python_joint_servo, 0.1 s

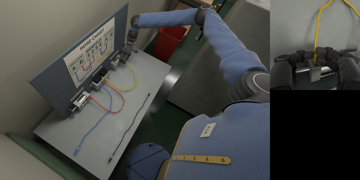R joints 80 63 -103 84 -60 14 22, 751 -518 70, 2 32 -95, 0 95 32, 4, tips 0 -14 157, 15 11 161, -15 13 160. Torso joints 879. Base. Camera 383 208 1011, 13 -49 -86, -86 -49 15
arm.servo_j([1.405, 1.096, -1.800, 1.465, -1.049, 0.250, 0.386])
arm.gripper.move(0.004)
arm.move_thumb(0.000, -0.014, 0.157)
arm.move_index(0.015, 0.011, 0.161)
arm.move_middle(-0.015, 0.013, 0.160)
torso.move(0.879)
base.move(0.000, 0.000, 0.000)

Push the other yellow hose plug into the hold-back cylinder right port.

arm.servo_j([1.406, 1.077, -1.799, 1.436, -1.053, 0.260, 0.379])
arm.gripper.move(0.000)
arm.move_thumb(0.000, 0.002, 0.147)
arm.move_index(0.015, -0.005, 0.151)
arm.move_middle(-0.015, -0.003, 0.151)
